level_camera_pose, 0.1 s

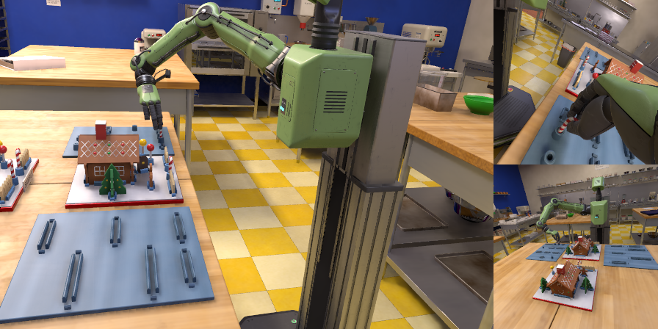R -267 401 1327, 18 98 -11, 23 -15 -96, 1, tips 16 38 124, 23 55 125, 6 52 125, -10 40 63. Base. Camera 471, 3 36 93, 100 -8 0
R433600582518598489523485404001t500500500i500500500m500500500r500500500 B500500500

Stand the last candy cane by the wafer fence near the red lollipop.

R433598582519598488524484404000t500509498i499496499m499495498r500500498
